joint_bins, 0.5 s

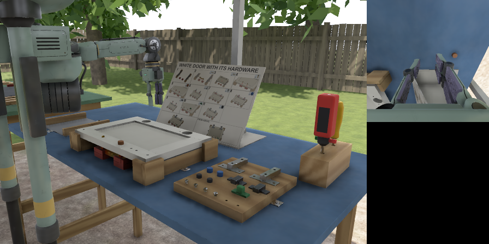R joints -66 104 88 81 -108 -93 73, 751 222 89, -1 -8 -100, 100 1 -1, 36. Torso joints 617. Base. Camera -134 -854 360, 68 69 -26, 71 -70 0

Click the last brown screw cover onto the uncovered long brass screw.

183 120 139 47 137 122 154 76 128 128 128 128
